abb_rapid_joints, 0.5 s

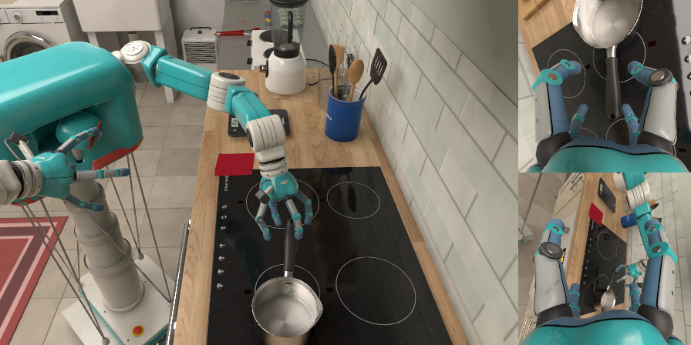R joints 67 38 -19 93 114 -88 40, 442 -78 321, -18 85 -49, 91 33 25, 126, tips 0 -73 123, 72 0 123, 0 72 123, -72 0 123. L joints 82 32 -52 50 -112 74 -79, 706 184 145, 46 -16 -88, -35 -94 -1, 85, tips 0 49 124, 49 0 123, 0 -49 123, -49 0 123. Torso joints 477. Camera 1067 -278 801, -53 55 -65, 73 69 -1
T_ROB_R: MoveAbsJ [66.8,38.4,-18.7,92.5,114.2,-87.5,39.8], vmax, fine, tool0;
T_ROB_R: g_MoveTo 126.1;
T_ROB_R: Set_thumb [0.0,-72.5,123.2];
T_ROB_R: Set_index [72.4,0.0,123.3];
T_ROB_R: Set_middle [0.0,72.4,123.3];
T_ROB_R: Set_ring [-72.4,0.0,123.3];
T_ROB_L: MoveAbsJ [81.6,32.0,-51.7,50.2,-111.8,73.6,-79.2], vmax, fine, tool0;
T_ROB_L: g_MoveTo 85.0;
T_ROB_L: Set_thumb [0.0,49.3,123.7];
T_ROB_L: Set_index [49.1,0.0,123.2];
T_ROB_L: Set_middle [0.0,-49.2,123.2];
T_ROB_L: Set_ring [-49.1,0.0,123.2];
Set_torso [477.1];

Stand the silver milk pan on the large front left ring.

T_ROB_L: MoveAbsJ [81.0,31.8,-51.7,49.8,-111.6,73.0,-79.5], vmax, fine, tool0;
T_ROB_L: g_MoveTo 75.3;
T_ROB_L: Set_thumb [0.0,44.3,123.7];
T_ROB_L: Set_index [44.1,0.0,123.2];
T_ROB_L: Set_middle [0.0,-44.2,123.2];
T_ROB_L: Set_ring [-44.1,0.0,123.2];
